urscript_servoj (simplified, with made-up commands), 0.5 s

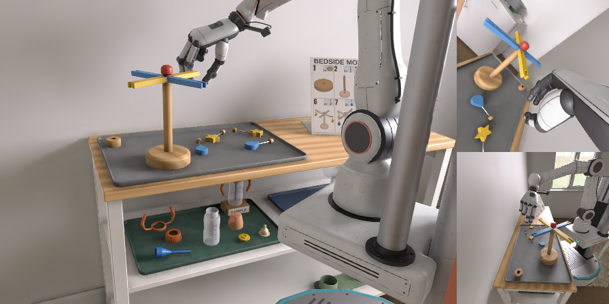R joints 16 4 101 32 75 -130, 655 16 214, 30 6 -95, 36 92 17, 30, tips 21 42 176, 33 93 178, 9 94 177, -14 57 93, -30 56 84. Torso joints 325. Camera -208 819 431, 62 -69 -36, -73 -68 4
servoj([0.2795, 0.0677, 1.7659, 0.5521, 1.3031, -2.2716])
rq_move(199)
set_thumb([0.021, 0.042, 0.176])
set_index([0.033, 0.093, 0.178])
set_middle([0.009, 0.094, 0.177])
set_ring([-0.014, 0.057, 0.093])
set_little([-0.030, 0.056, 0.084])
set_torso([0.325])

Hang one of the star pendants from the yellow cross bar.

servoj([0.2991, 0.2364, 1.7888, 0.4470, 1.3166, -2.3286])
rq_move(186)
set_thumb([0.021, 0.037, 0.176])
set_index([0.033, 0.096, 0.178])
set_middle([0.009, 0.096, 0.178])
set_ring([-0.014, 0.057, 0.094])
set_little([-0.030, 0.056, 0.085])
